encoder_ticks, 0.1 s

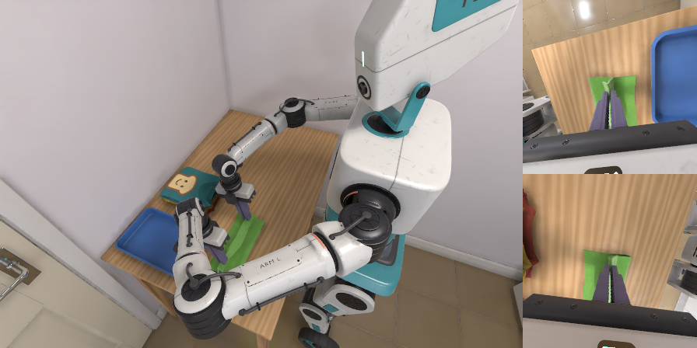R joints 78 -9 -99 59 96 -84 -25, 405 90 836, -23 -2 -97, -97 -5 24, 5. L joints 84 52 -107 97 94 -79 -43, 397 274 835, -24 -2 -97, 97 5 -24, 5. Torso joints 397. Base. Camera 105 548 1662, 31 -60 -74, -90 -44 -1
2933,1943,918,2715,3136,1095,1762,5,3004,2634,835,3156,3122,1155,1561,5,397,0,0,2048

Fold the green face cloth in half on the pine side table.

2927,1943,895,2719,3121,1130,1766,7,3000,2633,815,3158,3096,1196,1569,7,399,0,0,2048
